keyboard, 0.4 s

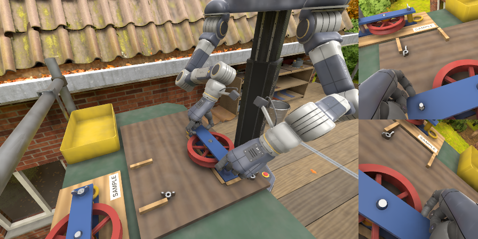R 67 398 541, 9 100 2, -92 9 -39, 27, tips 16 18 109, 16 77 108, 6 45 63, -10 43 56, -22 42 51. L 138 396 369, -11 88 46, 91 -10 40, 27, tips 16 -20 108, 16 -78 109, 6 -45 63, -10 -43 56, -22 -42 51. Base. Camera 1266, -3 52 85, 100 5 0

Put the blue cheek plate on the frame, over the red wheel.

R> z8 thumb -3 -15 4 index -2 13 7 middle 0 -1 2 ring 0 -1 1 L> z8 thumb -3 14 4 index -2 -13 11 middle 0 1 2 ring 0 1 1
